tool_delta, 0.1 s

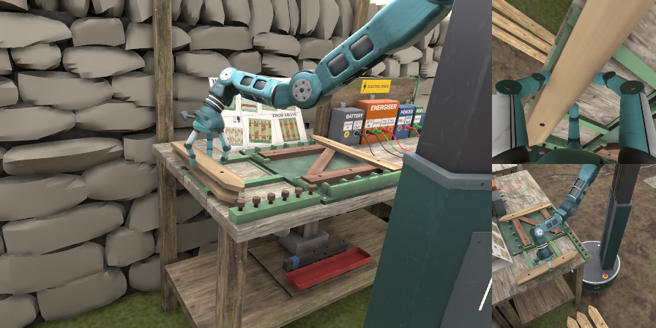R -94 340 945, 0 100 0, 84 0 54, 71, tips 0 -49 153, 36 21 152, -36 21 152. Base. Camera 388, 2 35 94, 100 -6 0

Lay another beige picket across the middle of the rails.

R507533480498500476485t500513499i495494499m505495499 B500500500
